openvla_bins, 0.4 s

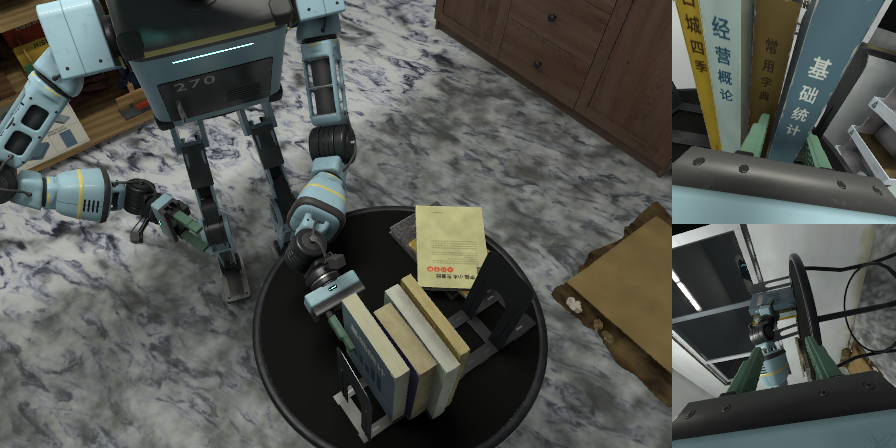R -314 31 1287, 80 47 -38, 2 61 79, 59. L 47 217 1067, 52 78 -33, -85 44 -30, 41. Base. Camera 1100, -3 -60 -80

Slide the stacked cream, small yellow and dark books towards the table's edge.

128 128 128 128 128 128 137 106 89 154 130 127 129 95 128 128 128
